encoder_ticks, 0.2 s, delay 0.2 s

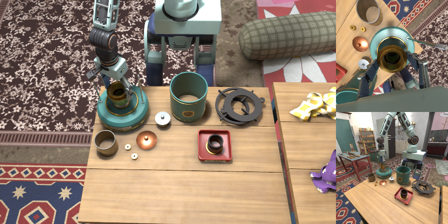R joints 48 29 15 121 -14 32 6, 366 -234 164, 0 0 -100, -49 -87 0, 93. Torso joints 388. Base. Camera 1042 11 1134, -51 -4 -86, -4 100 -3
2591,2375,2219,3423,1891,2414,2121,93,388,0,0,2048

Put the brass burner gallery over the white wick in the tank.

2585,2389,2212,3425,1885,2398,2126,85,388,0,0,2048
